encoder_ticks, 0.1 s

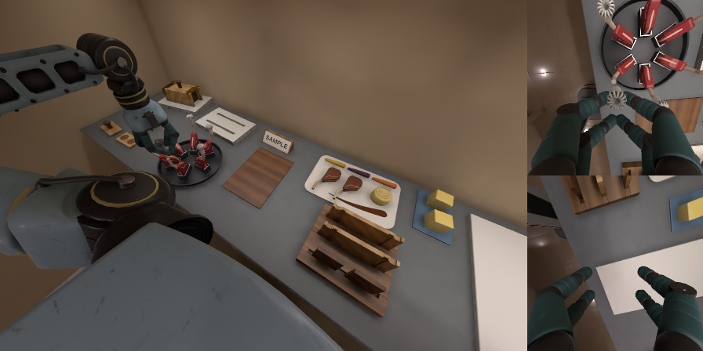R joints 119 74 -100 120 106 -102 55, 384 -294 219, 0 1 -100, 99 -14 0, 59, tips 19 -38 131, 19 38 131, -19 37 131, -19 -37 131. L joints 65 140 -63 128 -68 86 -7, 199 501 191, 1 -1 -100, 100 3 1, 9, tips 19 14 131, 19 -11 131, -19 -4 131, -19 8 131. Torso joints 716. Base. Head 41 52. Camera 107 50 529, 47 41 -78, 66 -75 0
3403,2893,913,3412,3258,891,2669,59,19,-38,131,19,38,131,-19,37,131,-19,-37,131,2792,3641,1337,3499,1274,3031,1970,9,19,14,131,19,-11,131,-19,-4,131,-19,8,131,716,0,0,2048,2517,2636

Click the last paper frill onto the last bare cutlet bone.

3404,2894,913,3413,3258,890,2670,60,19,-38,131,19,38,131,-19,38,131,-19,-38,131,2803,3642,1314,3511,1255,3027,1972,0,19,9,129,19,-5,128,-19,5,127,-19,0,127,715,0,0,2048,2517,2636
